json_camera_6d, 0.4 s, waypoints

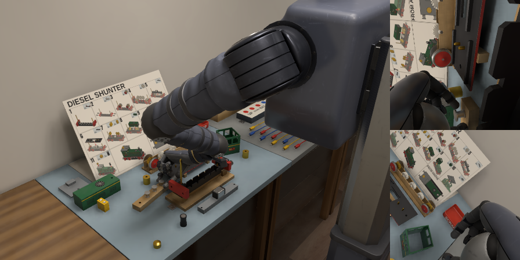R 182 -151 1352, 0 88 48, -93 -18 32, 13, tips 15 27 124, 15 67 126, 7 44 74, -10 40 66, -21 39 59. L -105 168 1243, -61 79 -6, 58 39 -71, 13, tips 15 -27 124, 15 -67 125, 6 -43 75, -10 -40 66, -21 -39 60. Base. Camera 774, 0 -88 -48
{"right": {"position": [0.182, -0.151, 1.352], "rotation": [-0.361, 0.442, -0.821, -0.933, -0.175, 0.316], "gripper": 0.013, "thumb": [0.015, 0.027, 0.124], "index": [0.015, 0.067, 0.126], "middle": [0.007, 0.044, 0.074], "ring": [-0.010, 0.040, 0.066], "little": [-0.021, 0.039, 0.059]}, "left": {"position": [-0.105, 0.168, 1.243], "rotation": [0.543, 0.468, 0.697, 0.578, 0.394, -0.715], "gripper": 0.013, "thumb": [0.015, -0.027, 0.124], "index": [0.015, -0.067, 0.125], "middle": [0.006, -0.043, 0.075], "ring": [-0.010, -0.040, 0.066], "little": [-0.021, -0.039, 0.060]}, "base": [0.000, 0.000, 0.000]}

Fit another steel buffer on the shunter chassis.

{"right": {"position": [0.182, -0.151, 1.352], "rotation": [-0.361, 0.442, -0.821, -0.933, -0.175, 0.316], "gripper": 0.013, "thumb": [0.015, 0.027, 0.124], "index": [0.015, 0.067, 0.126], "middle": [0.006, 0.043, 0.074], "ring": [-0.010, 0.040, 0.066], "little": [-0.021, 0.039, 0.059]}, "left": {"position": [-0.104, 0.168, 1.243], "rotation": [0.544, 0.467, 0.697, 0.577, 0.395, -0.715], "gripper": 0.006, "thumb": [0.015, -0.031, 0.124], "index": [0.015, -0.062, 0.125], "middle": [0.006, -0.043, 0.075], "ring": [-0.010, -0.040, 0.066], "little": [-0.021, -0.039, 0.059]}, "base": [0.000, 0.000, 0.000]}
